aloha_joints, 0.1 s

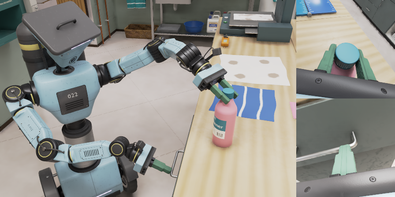R joints 63 -8 -61 61 -156 36 26, 629 202 60, 70 63 -34, 67 -74 0, 0. L joints -51 145 60 55 -95 48 37, 710 397 366, 87 19 -45, 22 -98 1, 37. Torso joints 8. Camera 1267 -185 858, -76 38 -53, 48 88 -5
[-0.895, 2.526, 1.052, 0.954, -1.649, 0.843, 0.639, 0.34, 1.101, -0.146, -1.059, 1.065, -2.714, 0.624, 0.459, 0.00, 0.008]

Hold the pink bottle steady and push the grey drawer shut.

[-0.896, 2.525, 1.052, 0.955, -1.651, 0.840, 0.640, 0.00, 1.159, -0.232, -1.065, 0.869, -2.654, 0.536, 0.405, 0.00, 0.008]
